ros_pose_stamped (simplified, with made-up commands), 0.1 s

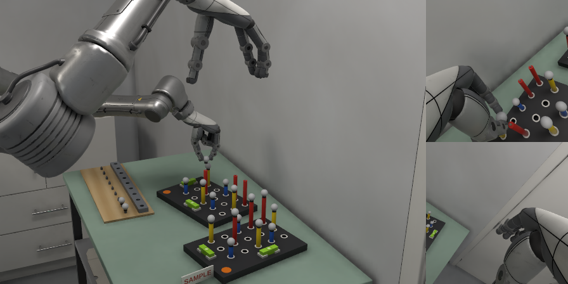R 539 -428 563, 0 0 -100, 100 0 0, 104, tips 9 -10 133, 25 112 135, 7 113 135, -11 113 131. L 756 172 148, -1 0 -100, -99 13 1, 5, tips 16 -35 134, 17 -64 135, 7 -48 68, -11 -46 61. Base. Camera 148 -1282 792, 37 86 -36, 92 -40 0
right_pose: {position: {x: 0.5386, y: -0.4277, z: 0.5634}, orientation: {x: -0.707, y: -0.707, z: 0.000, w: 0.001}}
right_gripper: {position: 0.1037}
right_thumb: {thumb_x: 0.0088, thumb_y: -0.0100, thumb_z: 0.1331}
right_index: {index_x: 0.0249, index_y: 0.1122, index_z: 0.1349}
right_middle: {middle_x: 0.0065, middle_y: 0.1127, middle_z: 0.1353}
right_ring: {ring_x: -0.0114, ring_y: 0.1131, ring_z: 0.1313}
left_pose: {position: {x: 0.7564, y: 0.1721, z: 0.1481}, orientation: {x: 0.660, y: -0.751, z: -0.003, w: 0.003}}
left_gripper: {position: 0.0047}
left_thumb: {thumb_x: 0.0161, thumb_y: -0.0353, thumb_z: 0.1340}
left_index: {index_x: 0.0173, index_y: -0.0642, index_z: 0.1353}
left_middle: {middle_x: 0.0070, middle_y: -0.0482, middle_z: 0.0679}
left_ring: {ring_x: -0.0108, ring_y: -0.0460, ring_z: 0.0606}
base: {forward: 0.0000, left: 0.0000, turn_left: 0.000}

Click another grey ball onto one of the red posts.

right_pose: {position: {x: 0.5384, y: -0.4269, z: 0.5639}, orientation: {x: -0.707, y: -0.707, z: 0.001, w: 0.001}}
left_pose: {position: {x: 0.7552, y: 0.1731, z: 0.1448}, orientation: {x: 0.662, y: -0.749, z: -0.001, w: 0.000}}
left_gripper: {position: 0.0000}
left_thumb: {thumb_x: 0.0170, thumb_y: -0.0468, thumb_z: 0.1310}
left_index: {index_x: 0.0185, index_y: -0.0538, index_z: 0.1321}
left_middle: {middle_x: 0.0070, middle_y: -0.0476, middle_z: 0.0685}
left_ring: {ring_x: -0.0108, ring_y: -0.0460, ring_z: 0.0605}
base: {forward: 0.0000, left: 0.0000, turn_left: -0.001}
